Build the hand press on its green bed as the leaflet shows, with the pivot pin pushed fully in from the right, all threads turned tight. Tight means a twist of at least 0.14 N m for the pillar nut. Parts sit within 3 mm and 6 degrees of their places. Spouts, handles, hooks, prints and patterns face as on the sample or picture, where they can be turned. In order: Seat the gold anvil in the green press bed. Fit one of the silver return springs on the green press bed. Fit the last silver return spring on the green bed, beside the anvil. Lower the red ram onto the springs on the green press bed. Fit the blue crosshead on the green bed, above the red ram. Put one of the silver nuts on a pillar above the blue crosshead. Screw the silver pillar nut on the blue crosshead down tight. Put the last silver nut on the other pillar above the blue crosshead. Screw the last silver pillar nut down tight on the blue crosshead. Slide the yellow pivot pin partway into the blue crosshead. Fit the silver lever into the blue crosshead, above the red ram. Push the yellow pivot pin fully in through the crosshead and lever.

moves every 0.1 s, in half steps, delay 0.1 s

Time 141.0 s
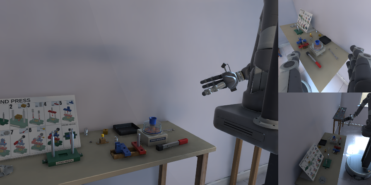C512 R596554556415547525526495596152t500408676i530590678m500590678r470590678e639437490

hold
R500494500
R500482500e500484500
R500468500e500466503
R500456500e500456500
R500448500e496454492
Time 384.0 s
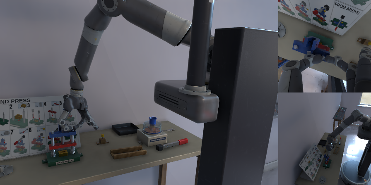C512 R422602499489599499569508571007t500481658i530616664m500511660r470616664e476460453

Rm500493496r500502499
Rt500502499i500502499m500498499r500502499
R502502501501494498500t500499500m500501500
R500502503503468500500t500497500m500502500
R500502500506444499500t500496500m500504500
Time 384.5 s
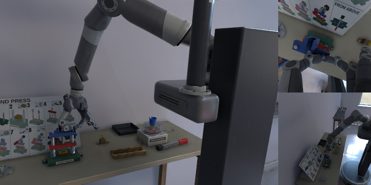C512 R422602499489599499568508572007t500481658i530616665m500511660r470616664e476460453

R500500500504458501500m500504500
Ri500499501
Rt500501500i500502498m500504500r500504497
Rt500502500i500505496r500507494
Ri500506495r500506495
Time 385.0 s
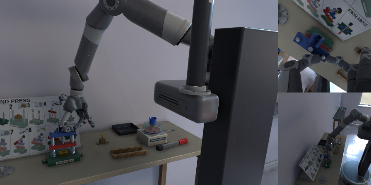C512 R422603499489599499546506588016t500477658i530616664m500516660r470616665e477458457

Rt500502500i500508493r500505495
R500500500503482500500t500506500m500496501r500507494
R500500500506452499500
R499500502507434500500t500500499i500503497m500495500
R500500503507428500500t500498500m500495500
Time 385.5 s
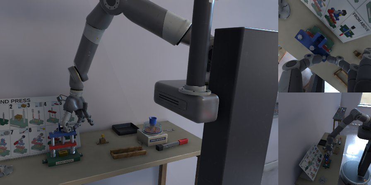C512 R422603499490599500531504595011t500482658i530622660m500515660r470622660e477458458

R502500504504442501500m500495500
R500500503502474501500t500499500m500495500
R500500500t500501499m500499499
Rt500504498i500502498m500496497r500498501
Rt500505498i500501499m500495497r500497502
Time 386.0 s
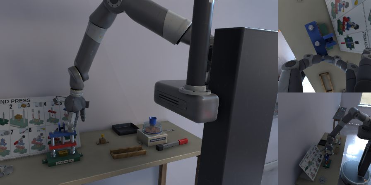C512 R422602500489599499491500600007t500479658i530621660m500510661r470625657e479456464

Rr500497502
Rt500504499i500501499r500496504
Ri500501499
Rr500496503
Rr500499500
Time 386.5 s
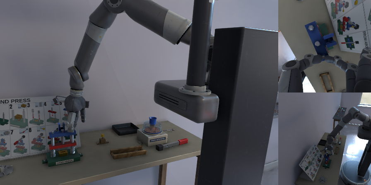C512 R422602500489599499492500600006t500481658i530619662m500510660r470620661e479456464

hold
Rr500499500
R500502500500510500500
R500502500498524499500
R500502500496534499500
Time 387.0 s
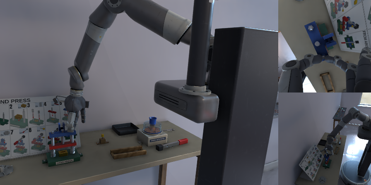C512 R422602500489599499495500600006t500481658i530618663m500510660r470617663e479456463

R500502500496538499500
R501502498496540499500
R501502498496540499500t500505498i500502498m500493496r500499501
R503502500496540499500
R500502500497538500500i500502499m500491495r500499502
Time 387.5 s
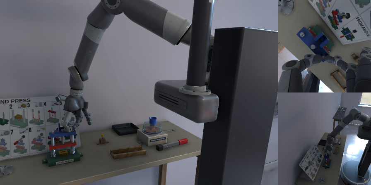C512 R422602500490599499533505594007t500481658i530617664m500511660r470616663e477458459

R500502500497540500500t500506497m500490495r500498502
R500502500496540499500
R501502498496540499500t500507496i500499500m500489494
R501502498496540499500t500508496i500496503m500488493r500498501
R501502498497530500500i500495504m500487493r500497502
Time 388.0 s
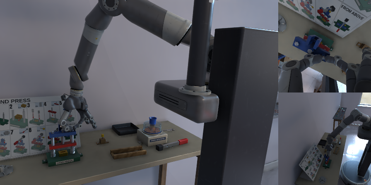C512 R422602499489599499563507578007t500481658i530618663m500511660r470614666e476459455

R500502500500514500500t500509495i500494504
Ri500496503m500486492r500498502
hold
Rt500510495i500497502m500485491r500498501
Rt500505498i500499501m500492496r500499500
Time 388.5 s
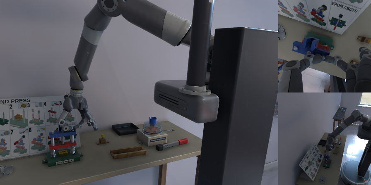C512 R422602499489599500573508568006t500481658i530612667m500511660r470611668e476460453

Rt500499500i500500499m500499500r500501499
Rt500498500m500501500
Rt500497500i500501499m500503500
Rt500496500m500505500
Rt500496500m500505500
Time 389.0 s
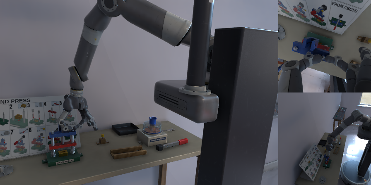C512 R422603499490599500573508568010t500479658i530611667m500512660r470612667e476460453

R502500501t500499500i500504498m500506500r500503498
hold
Rt500502500i500507495r500508494
Ri500505496m500501500
Ri500504496
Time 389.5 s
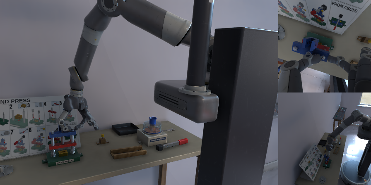C512 R422603499489599500573508568017t500478658i530617663m500519660r470616664e475460453

Ri500503497
Ri500503497
Ri500505496
Ri500505496
Ri500505496
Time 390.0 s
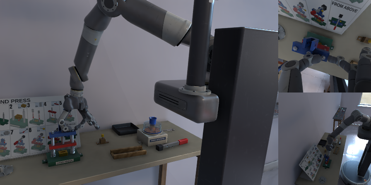C512 R422603499489599500573508568017t500479658i530619662m500519660r470620661e476460453

Ri500502498
hold
Rt500500499
R498500499i500503497
hold
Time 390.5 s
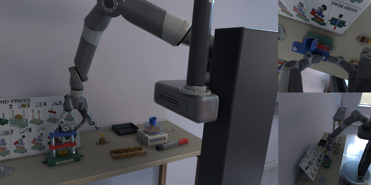C512 R422603500489599500573508568017t500479658i530619662m500519660r470620661e476460453

hold
Ri500505496
Rt500500501
R500496500t500495501m500505500r500502499
R500484500i500503497r500503497
R500468500t500495500i500503497m500505500r500504497
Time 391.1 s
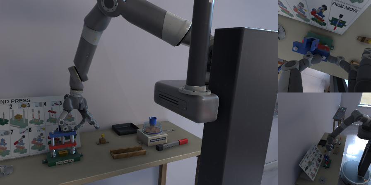C512 R422602499489599500573508568018t500478658i530622660m500519660r470620661e476460453

R501460498
R502458501i500505496
R505460506502504501500r500501499
R508462513503510502500i500503497
R516480522509518504500
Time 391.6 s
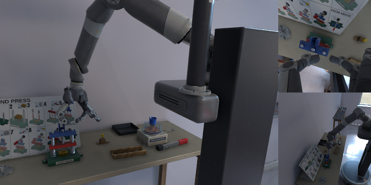C512 R422592500489599500574508567027t500474658i530624658m500524660r470624657e479453450

R525500531515526506500
R528510536518530506500
R527512537520532507500e494512461
R528514536520532507500
R528516536521530505500
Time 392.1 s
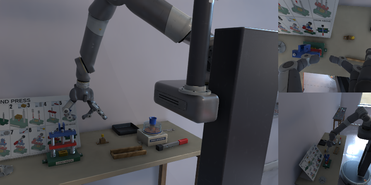C512 R429592510485597519589505546027t500473658i530625657m500524660r470625657e479453442

R527516537520530503500
R527520537522532501500
R525520536522530501500
R525520536520530500500
R527522537520530500500
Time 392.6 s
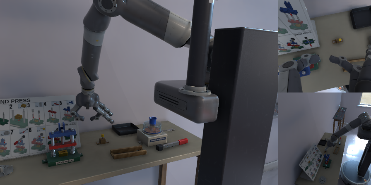C512 R436596519490592538598501521027t500473658i530625657m500524660r470625657e475463431

R525526536521530498500
R523526537521530495500
R523526537521530495500
R526528539521532495500
R526530539520532493500
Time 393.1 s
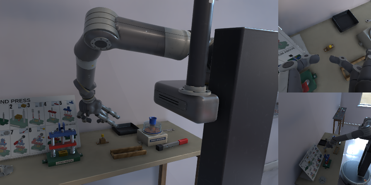C512 R443603530506583555600498492027t500473658i530625657m500524660r470625657e471492415

R524532538519530491500
R523536539518528493500
R523542537515522494500
R521544533509516494500
R514538525504508498500
